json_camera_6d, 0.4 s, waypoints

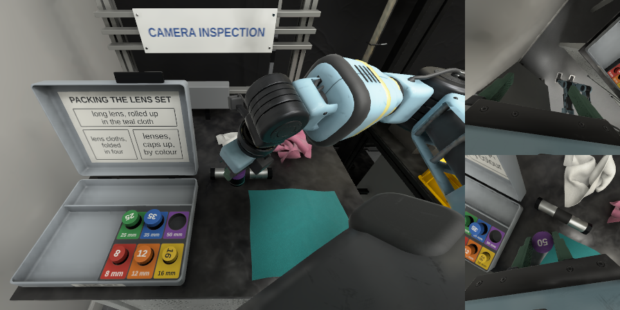R 9 33 442, -24 46 86, 75 -47 46, 39. L -545 188 70, 0 71 71, 87 -35 35, 110. Base. Head -30 45. Camera 466, 0 -71 -71
{"right": {"position": [0.009, 0.033, 0.442], "rotation": [-0.611, -0.756, 0.234, 0.755, -0.467, 0.461], "gripper": 0.039}, "left": {"position": [-0.545, 0.188, 0.070], "rotation": [-0.499, -0.613, 0.612, 0.867, -0.352, 0.353], "gripper": 0.110}, "base": [0.000, 0.000, 0.000], "head": [-0.521, 0.786]}

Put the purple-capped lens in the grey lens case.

{"right": {"position": [-0.104, 0.087, 0.402], "rotation": [-0.867, -0.498, -0.022, 0.362, -0.658, 0.660], "gripper": 0.035}, "left": {"position": [-0.545, 0.188, 0.071], "rotation": [-0.499, -0.613, 0.613, 0.867, -0.353, 0.353], "gripper": 0.110}, "base": [0.000, 0.000, 0.000], "head": [-0.520, 0.786]}
